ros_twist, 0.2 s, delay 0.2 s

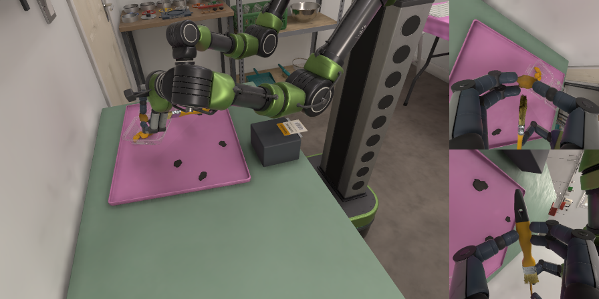R 584 200 971, -15 85 -50, -37 42 83, 15, tips 0 -16 129, 12 16 130, -12 16 130. L 740 252 1014, 49 -37 -79, 15 -85 50, 19, tips 0 21 129, 12 -18 130, -12 -12 131. Base. Camera 663 900 1411, -14 -75 -64, -97 25 -7

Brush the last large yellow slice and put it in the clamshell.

right_twist: {linear: {x: 0.101, y: -0.003, z: -0.041}, angular: {x: 0.07, y: -0.34, z: 0.21}}
right_gripper: {position: 0.000}
right_thumb: {thumb_x: 0.000, thumb_y: 0.000, thumb_z: 0.000}
right_index: {index_x: 0.000, index_y: 0.000, index_z: 0.000}
right_middle: {middle_x: 0.000, middle_y: 0.000, middle_z: 0.000}
left_twist: {linear: {x: 0.002, y: 0.000, z: -0.001}, angular: {x: 0.00, y: 0.00, z: 0.00}}
left_gripper: {position: 0.004}
left_thumb: {thumb_x: 0.000, thumb_y: 0.000, thumb_z: 0.000}
left_index: {index_x: 0.000, index_y: 0.000, index_z: 0.000}
left_middle: {middle_x: 0.000, middle_y: 0.000, middle_z: 0.000}
cmd_vel: {linear: {x: 0.000, y: 0.000}, angular: {z: 0.00}}
